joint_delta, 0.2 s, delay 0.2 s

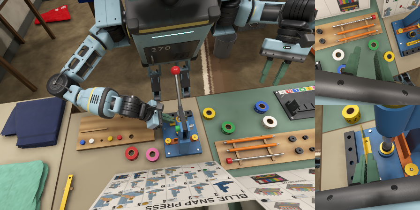R joints 95 47 -80 117 -85 49 -30, 436 -51 71, 0 72 -69, 100 1 0, 2. L joints 114 70 -54 129 -87 89 32, 448 274 282, 46 -24 -85, -46 -89 0, 28. Torso joints 397. Base. Camera 771 -84 734, -54 -2 -84, 10 99 -9

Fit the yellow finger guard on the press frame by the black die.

R495500498497497496495499 B500500500
